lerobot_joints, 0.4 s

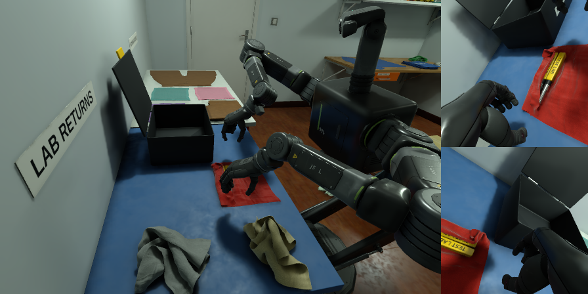R joints 128 42 -115 137 65 -84 113, 418 -156 106, 0 0 -100, 96 -29 0, 24, tips 15 20 124, 15 74 125, 7 43 74, -10 40 66, -22 39 60. L joints 109 54 -99 125 70 -55 41, 459 125 92, 0 0 -100, -79 61 0, 43, tips 15 -20 124, 21 -77 125, 4 -79 125, -13 -79 122, -27 -81 110. Torso joints 187. Base. Camera 642 629 577, -19 -82 -53, -98 19 5
{"right_j1.pos": 127.5, "right_j2.pos": 41.9, "right_j3.pos": -115.1, "right_j4.pos": 136.6, "right_j5.pos": 65.3, "right_j6.pos": -83.9, "right_j7.pos": 113.0, "right_grip.pos": 25, "right_thumb_x.pos": 14.9, "right_thumb_y.pos": 20.0, "right_thumb_z.pos": 124.2, "right_index_x.pos": 14.7, "right_index_y.pos": 73.8, "right_index_z.pos": 125.4, "right_middle_x.pos": 6.5, "right_middle_y.pos": 43.4, "right_middle_z.pos": 74.4, "right_ring_x.pos": -10.2, "right_ring_y.pos": 40.3, "right_ring_z.pos": 65.8, "right_little_x.pos": -21.6, "right_little_y.pos": 38.7, "right_little_z.pos": 60.0, "left_j1.pos": 108.6, "left_j2.pos": 53.9, "left_j3.pos": -99.4, "left_j4.pos": 124.5, "left_j5.pos": 70.3, "left_j6.pos": -55.5, "left_j7.pos": 40.6, "left_grip.pos": 45, "left_thumb_x.pos": 15.4, "left_thumb_y.pos": -19.7, "left_thumb_z.pos": 124.2, "left_index_x.pos": 21.1, "left_index_y.pos": -76.7, "left_index_z.pos": 125.0, "left_middle_x.pos": 3.8, "left_middle_y.pos": -78.9, "left_middle_z.pos": 125.2, "left_ring_x.pos": -12.7, "left_ring_y.pos": -78.6, "left_ring_z.pos": 121.9, "left_little_x.pos": -27.5, "left_little_y.pos": -80.6, "left_little_z.pos": 109.5, "t1.pos": 187.2, "forward.pos": 0.0, "left.pos": 0.0, "turn_left.pos": 0.0}

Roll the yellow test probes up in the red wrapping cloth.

{"right_j1.pos": 123.4, "right_j2.pos": 25.6, "right_j3.pos": -111.4, "right_j4.pos": 125.6, "right_j5.pos": 73.6, "right_j6.pos": -93.4, "right_j7.pos": 132.1, "right_grip.pos": 23, "right_thumb_x.pos": 14.9, "right_thumb_y.pos": 22.1, "right_thumb_z.pos": 124.2, "right_index_x.pos": 14.9, "right_index_y.pos": 72.3, "right_index_z.pos": 125.4, "right_middle_x.pos": 6.5, "right_middle_y.pos": 43.5, "right_middle_z.pos": 73.8, "right_ring_x.pos": -10.2, "right_ring_y.pos": 40.4, "right_ring_z.pos": 65.3, "right_little_x.pos": -21.4, "right_little_y.pos": 38.8, "right_little_z.pos": 60.0, "left_j1.pos": 108.6, "left_j2.pos": 55.2, "left_j3.pos": -99.1, "left_j4.pos": 123.7, "left_j5.pos": 74.9, "left_j6.pos": -53.3, "left_j7.pos": 32.0, "left_grip.pos": 45, "left_thumb_x.pos": 15.4, "left_thumb_y.pos": -18.7, "left_thumb_z.pos": 124.2, "left_index_x.pos": 21.1, "left_index_y.pos": -75.1, "left_index_z.pos": 125.3, "left_middle_x.pos": 4.0, "left_middle_y.pos": -76.7, "left_middle_z.pos": 125.1, "left_ring_x.pos": -12.7, "left_ring_y.pos": -75.3, "left_ring_z.pos": 121.9, "left_little_x.pos": -27.5, "left_little_y.pos": -77.1, "left_little_z.pos": 109.5, "t1.pos": 187.0, "forward.pos": 0.0, "left.pos": 0.0, "turn_left.pos": 0.0}
